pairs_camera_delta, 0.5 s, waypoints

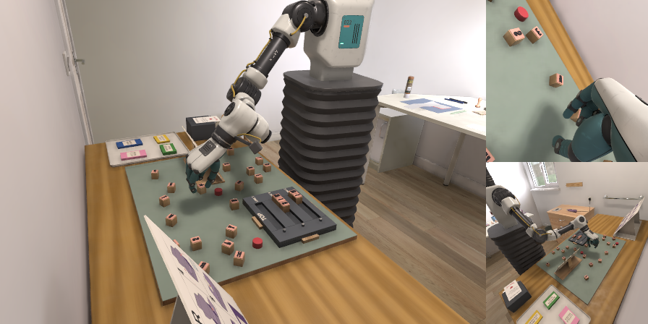R -117 68 880, -18 77 61, -77 27 -57, 15, tips 15 26 124, 15 69 125, 6 43 74, -10 40 66, -22 39 60. Base. Camera 534, 2 -90 -44

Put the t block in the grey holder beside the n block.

position x=-100 y=+3 z=+14 rotation rx=+0.0 ry=-5.8 rz=-3.0 grip=+1 thumb thumb_x=+0 thumb_y=+1 thumb_z=+0 index index_x=+0 index_y=+0 index_z=+0 middle middle_x=+0 middle_y=+0 middle_z=+0 ring ring_x=+0 ring_y=+0 ring_z=+0 little little_x=+0 little_y=+0 little_z=+0
